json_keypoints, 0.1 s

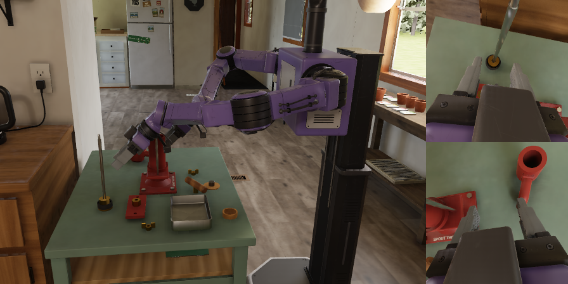R 565 -143 108, 71 6 -70, 8 -100 0, 66. L 685 181 163, 70 5 -71, 8 -100 0, 50. Base. Camera 453 1287 616, -5 -94 -33, -100 5 2
{"right": {"points": [480.1, -149.7, 192.9, 561.4, -100.1, 108.4, 568.4, -185.4, 108.4]}, "left": {"points": [600.3, 174.3, 247.9, 687.6, 145.9, 163.0, 682.1, 215.9, 162.9]}, "base": [0.0, 0.0, 0.000]}

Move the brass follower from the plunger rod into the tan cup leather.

{"right": {"points": [480.1, -149.9, 192.9, 561.5, -100.3, 108.4, 568.5, -185.6, 108.3]}, "left": {"points": [602.0, 174.3, 184.0, 689.3, 145.7, 99.2, 684.0, 215.7, 99.1]}}
